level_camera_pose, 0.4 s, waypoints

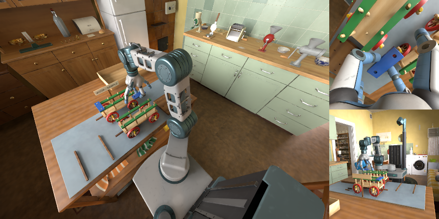R -173 513 536, 1 100 3, -70 -1 71, 29, tips 0 -24 157, 97 0 155, 0 24 157, -97 0 155. Base. Camera 1490, 0 79 62, 100 0 0
R457628384501600503430499571029t500500500i500500500m500500500r500500500 B500500500

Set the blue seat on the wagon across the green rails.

R455625366501600502469499595014t500509496m500485493
